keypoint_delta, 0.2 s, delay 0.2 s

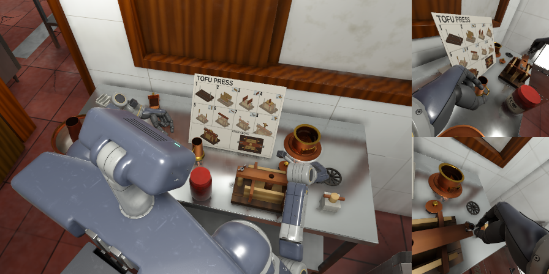R 375 1003 566, 7 100 5, 80 -8 60, 0, tips 15 40 124, 17 54 125, 6 45 62, -10 42 56, -22 42 51. L -174 977 791, 49 65 -58, -76 0 -65, 5, tips 15 -32 125, 16 -61 125, 6 -44 74, -10 -40 66, -22 -39 60. Base. Camera 1179, -1 79 61, 100 2 0

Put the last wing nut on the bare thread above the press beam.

R498506500501501496508500501t503510497i501490496m500499500r500501499l501499501 L500500500t500500500i499500500m500500500r500500500l500500500 B500500500
